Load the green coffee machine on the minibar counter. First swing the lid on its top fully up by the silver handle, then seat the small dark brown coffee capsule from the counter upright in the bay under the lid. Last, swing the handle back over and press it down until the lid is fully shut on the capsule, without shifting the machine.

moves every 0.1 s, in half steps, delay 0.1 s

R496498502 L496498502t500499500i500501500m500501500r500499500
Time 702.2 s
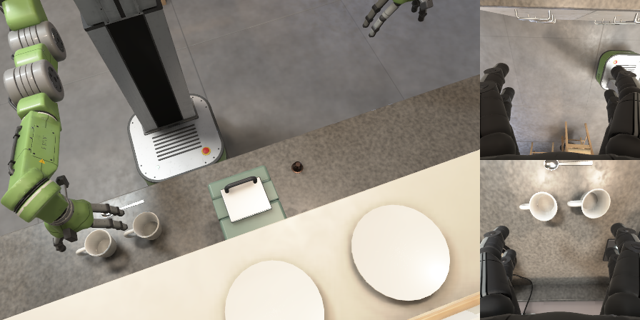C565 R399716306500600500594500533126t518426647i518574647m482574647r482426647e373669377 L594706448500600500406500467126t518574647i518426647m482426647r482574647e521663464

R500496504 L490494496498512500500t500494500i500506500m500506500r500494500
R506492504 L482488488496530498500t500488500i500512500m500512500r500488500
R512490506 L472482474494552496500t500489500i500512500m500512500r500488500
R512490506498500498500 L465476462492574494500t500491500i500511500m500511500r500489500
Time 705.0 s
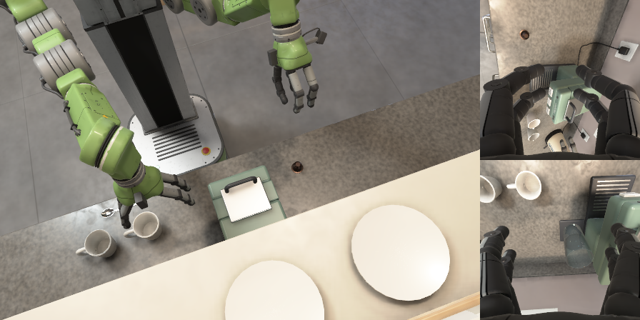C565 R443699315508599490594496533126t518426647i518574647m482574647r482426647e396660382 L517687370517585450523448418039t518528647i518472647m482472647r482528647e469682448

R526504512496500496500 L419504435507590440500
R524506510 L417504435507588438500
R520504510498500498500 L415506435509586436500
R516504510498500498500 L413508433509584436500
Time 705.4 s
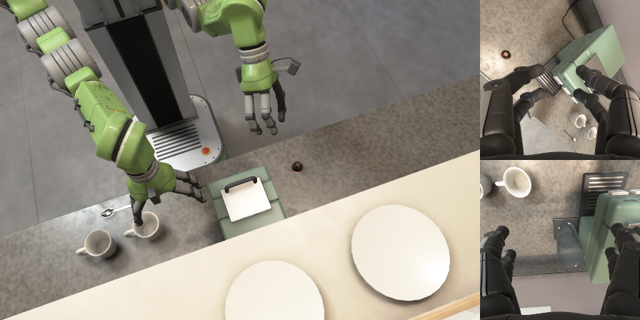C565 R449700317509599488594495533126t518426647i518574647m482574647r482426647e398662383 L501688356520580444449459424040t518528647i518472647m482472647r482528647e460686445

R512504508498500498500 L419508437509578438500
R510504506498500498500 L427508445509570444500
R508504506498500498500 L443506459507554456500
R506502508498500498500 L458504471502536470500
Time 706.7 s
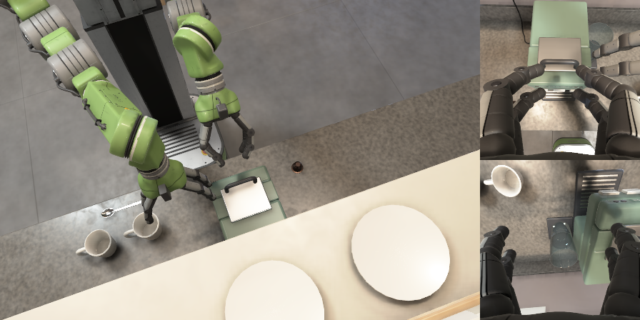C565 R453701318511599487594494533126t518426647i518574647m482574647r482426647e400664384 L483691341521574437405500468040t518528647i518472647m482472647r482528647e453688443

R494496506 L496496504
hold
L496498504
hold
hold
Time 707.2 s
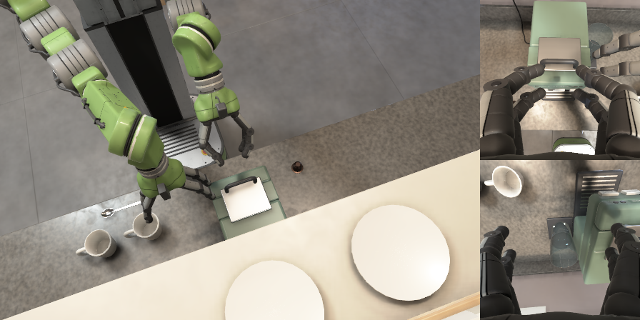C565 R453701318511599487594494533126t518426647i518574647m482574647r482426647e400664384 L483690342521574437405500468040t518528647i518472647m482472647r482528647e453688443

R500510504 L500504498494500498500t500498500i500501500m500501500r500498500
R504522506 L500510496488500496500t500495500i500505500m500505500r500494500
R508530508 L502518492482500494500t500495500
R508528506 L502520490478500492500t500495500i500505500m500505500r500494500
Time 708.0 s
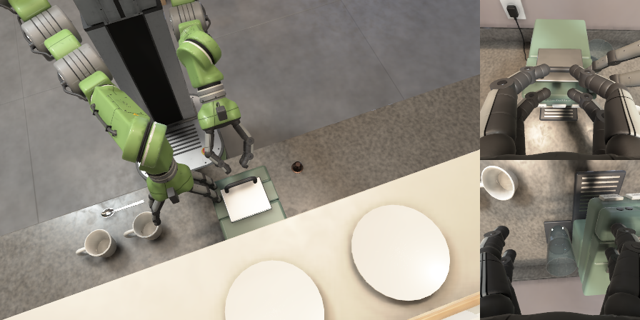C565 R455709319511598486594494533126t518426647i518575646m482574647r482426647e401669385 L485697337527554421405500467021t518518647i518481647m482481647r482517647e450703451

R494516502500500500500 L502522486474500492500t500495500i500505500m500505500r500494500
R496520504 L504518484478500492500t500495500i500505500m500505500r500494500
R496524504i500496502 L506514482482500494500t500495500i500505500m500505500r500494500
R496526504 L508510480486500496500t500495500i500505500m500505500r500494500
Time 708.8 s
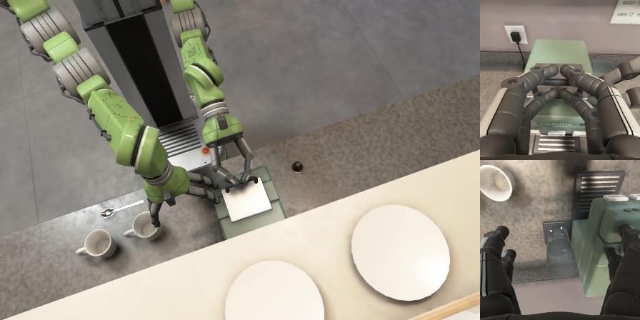C565 R454711319515598487594490533126t518426647i518581643m482574647r482426647e399672385 L487702329531534411406500467000t518506647i518491647m482491647r482506647e449711453

Ri500485506 L504496494t500496498i500507497m500507497r500492497
Ri500484507 L502492498t500487493i500519490m500519490r500480490
Ri500483507 L500484502t500492496i500510495m500510495r500489495
Ri500481507 L500478502t500495498i500505498m500506498r500494497
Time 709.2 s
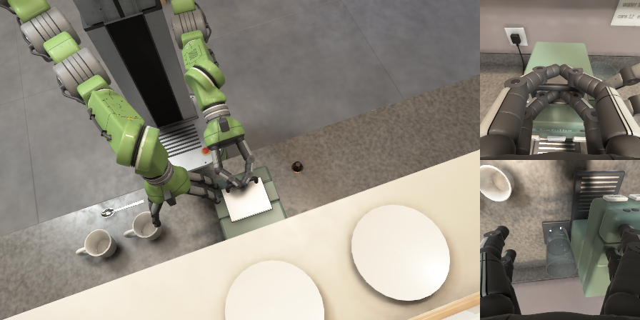C565 R454711319515598488594490533126t518426647i518581644m482574647r482426647e399672385 L488701329531534411406500467000t518505646i518494646m482494646r482504647e450711452

Ri500480507 L500470502502500500500t500497499m500505498r500495497
R498518504i500479508 L500460500504500502500i500505498m500505498
Ri500478508 L504448490510500504500
R496520504i500477508 L506470480524500508500m500504497r500495497
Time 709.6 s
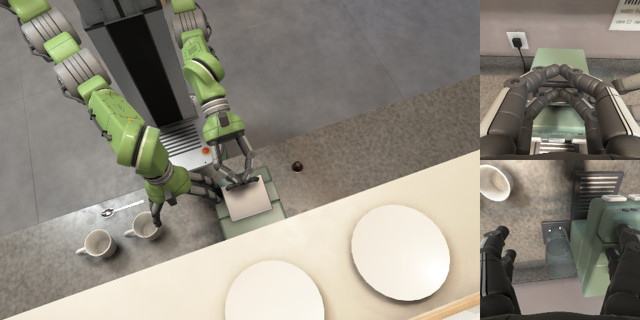C565 R455711319515598488594489533126t518426647i518579645m482574647r482426647e399672385 L488694328530538413406500467000t518505647i518493647m482493647r482505647e451706448

Ri500477507 L510464466528500510500t500497498i500505498
Ri500476507 L513464460530500510500
L515466456532500510500i500504498
Ri500475508e508500504 L515470454532500510500e529426406
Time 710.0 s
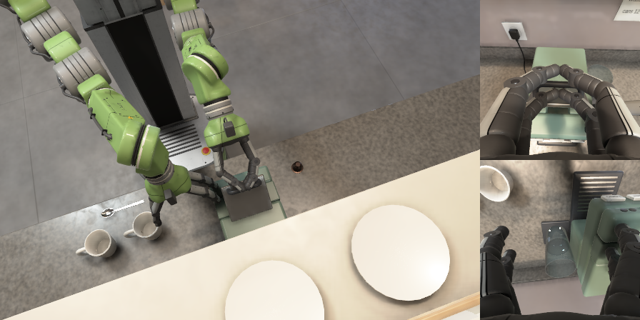C565 R455711319516598488594489533126t518426647i518578645m482574647r482426647e399672385 L491688321527558423405500467000t518505646i518493647m482493646r482505646e456691433

Ri500475508 L517472450530500510500
Ri500474508 L519478446528500510500r500496498
Ri500473508 L519482446528500510500
Ri500473508 L517490448526500510500
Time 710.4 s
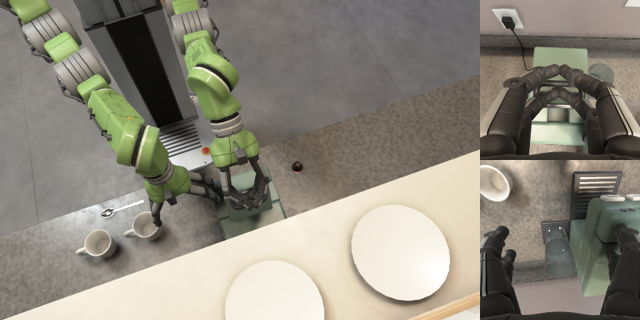C565 R455711319516598488594489533126t518426647i518577645m482574647r482426647e399671385 L494684310522575437405500467000t518505646i518493647m482493646r482505646e461672416

R494522502i500472508 L515496454522500508500
Ri500472507 L513502460516500506500e517434450
Ri500471507 L508504468e513468460
L508506474i500504498m500504498
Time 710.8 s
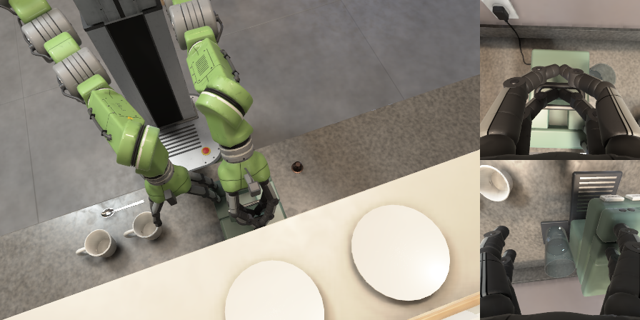C565 R455710319516598488594489533126t518426647i518576646m482574647r482426647e399671385 L497685302518583448406500467000t518505646i518493647m482493646r482505646e465657405

Ri500471507 L506510480t500498498
L506508482e504496486
L502506488
Ri500471507 Lt500497499m500503499
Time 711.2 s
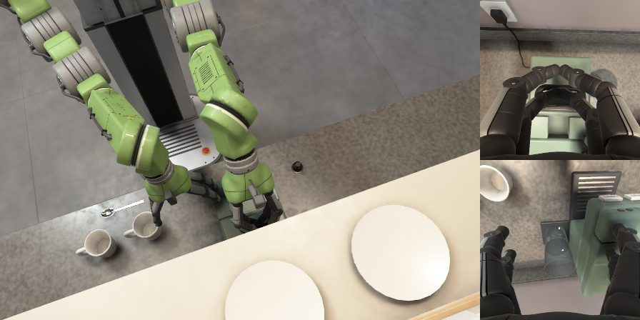C565 R455710319516598488594489533126t518426647i518575646m482574647r482426647e399671385 L498686299518583447406500467000t518506646i518493646m482492646r482505646e465656403

Lr500497499
hold
R494522502 L498500500
R492508502i500471507 L496486504i500503499
R490490500i500471507 L494472510498500498500
R480470498 L488466530
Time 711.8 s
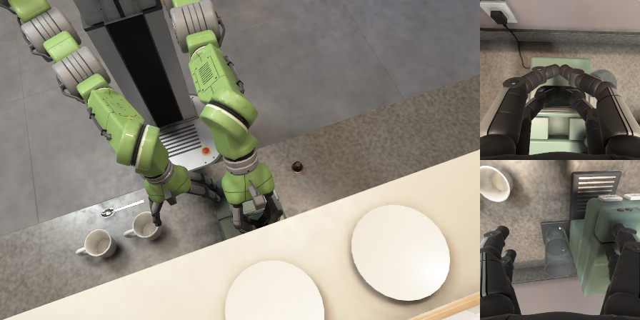C565 R455710319515598488594489532126t518426647i518574647m482574647r482426647e399671385 L498685299518583447405500467000t518506646i518493646m482492646r482505646e465656403

R468454498 L479470552
R446448495i500497501 L477478572t500498499
R426452493i500519496 L483486588r500497499
R410460497i500524494 L507498598500498500500t500504500i500497500m500497500r500504500
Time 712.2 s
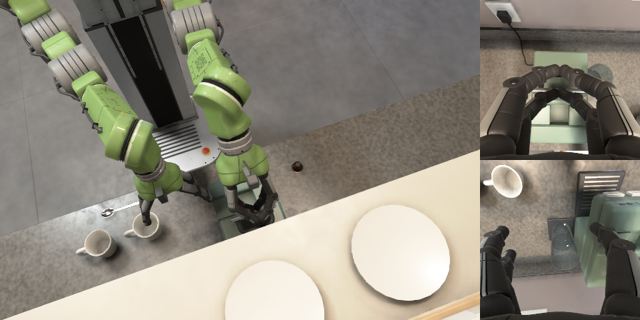C565 R449702317512598487594493533106t518426647i518548653m482574647r482426647e397667384 L496680307519582446405500467000t518506646i518493646m482492646r482505646e464663408

R408462509i500520494 L531506598500496500500t500516501i500486501m500486501r500516501
R416466531i500511496 L551512597502494500500t500522501i500479501m500479501r500523501
R425470549 L559514597502494502500t500519500i500481500r500521500
R439474557i500503499 L561514599502494502500r500512500
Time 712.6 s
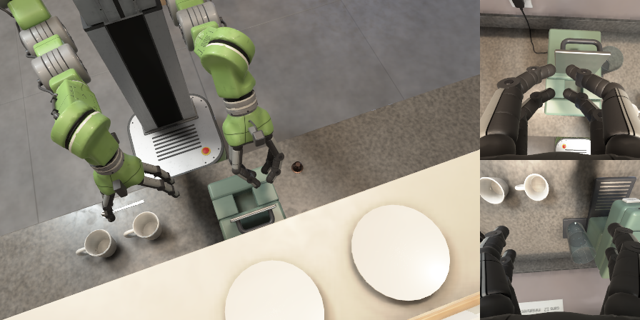C565 R430694320512598486594493533126t518426647i518572647m482574647r482426647e385668389 L502681329521581446406500465028t518523647i518479647m482478647r482521647e466676423

R453478555 L561516599502494500500t500503500i500495500m500496500
R467484544i500501500e476484532 L559522597502494500500i500499500r500501500
R478490528e484484520 L557530593502494500500t500499500
R488496514e494486510 L555544587502494500500i500501500m500501500
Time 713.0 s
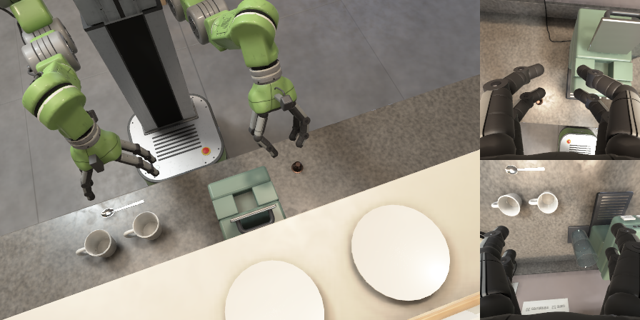C565 R421689330512598486594494533126t518426647i518574646m482574647r482426647e379666397 L515685349522581446408499461041t518529647i518471647m482472647r482528647e470683435

Re500496500 L551560579502494500500r500499500e508526528
L545574567502494500500t500499500
L533586556500494500500i500501500m500501500
L521600542500494500500
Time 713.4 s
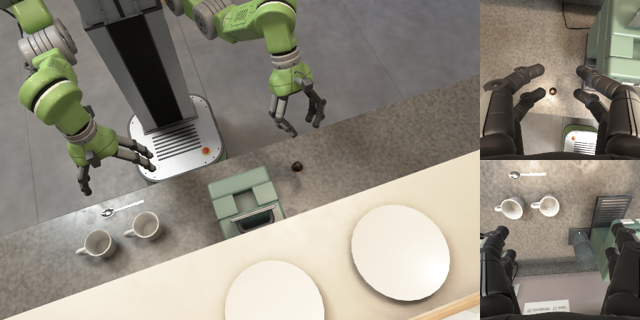C565 R421689331511598486594494533126t518426647i518574647m482574647r482426647e379666397 L524695362524582448409500458040t518528646i518472647m482472647r482528647e471690444

L512604528500494498500
L506608516
L500610506500496500500
L498610500500496500500
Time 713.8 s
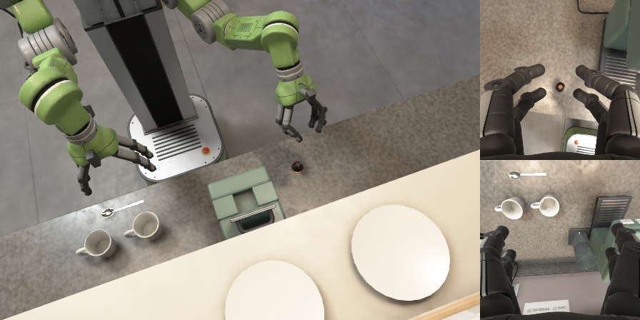C565 R421689331511598486594494533126t518426647i518574647m482574647r482426647e379666397 L528720368526582449411500455038t518527646i518473647m482473647r482527647e466706453

L498610500500496500500
L498598502
L498582504500498500500
L496560504500498500500
